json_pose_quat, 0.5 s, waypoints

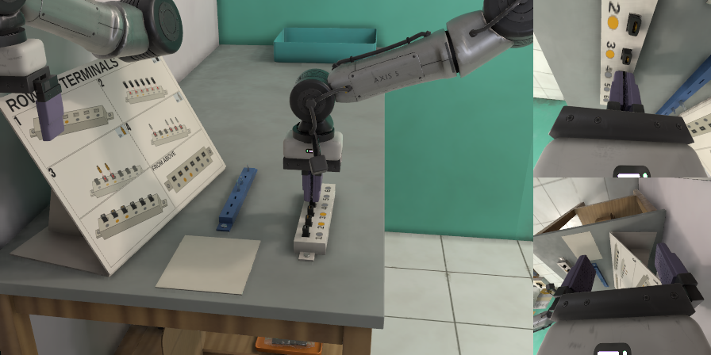R 507 -246 265, 0 0 -100, 0 -100 0, 94. L 211 99 49, 0 0 -100, 0 -100 0, 4. Camera 1155 193 519, -89 -16 -42, -17 99 -2
{"right": {"position": [0.507, -0.246, 0.265], "rotation": [0.000, -1.000, 0.000, 0.000], "gripper": 0.094}, "left": {"position": [0.211, 0.099, 0.049], "rotation": [0.001, 1.000, -0.001, 0.000], "gripper": 0.004}}

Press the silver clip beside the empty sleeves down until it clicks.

{"left": {"position": [0.211, 0.094, 0.054], "gripper": 0.012}}
